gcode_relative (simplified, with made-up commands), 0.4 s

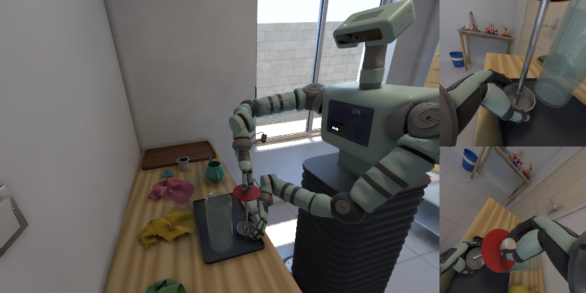R 494 48 217, 0 -1 -100, 31 95 -1, 22, tips 13 21 104, 19 55 105, 3 56 105. L 493 46 25, 81 9 -58, 10 -99 0, 63, tips 13 -3 105, 17 -78 105, 3 -79 105. Base. Camera 690 562 592, -20 -90 -39, -97 24 -6

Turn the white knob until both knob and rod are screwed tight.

T1 G91 G1 X1.4 Y0.5 Z-0.2 A0.5 B0.4 C-50.7 S6.7
T1 M100 (index) -0.4 -1.1 0.3
T2 G91 G1 X0.0 Y0.0 Z0.0 A0.0 B0.0 C0.0 S48.7
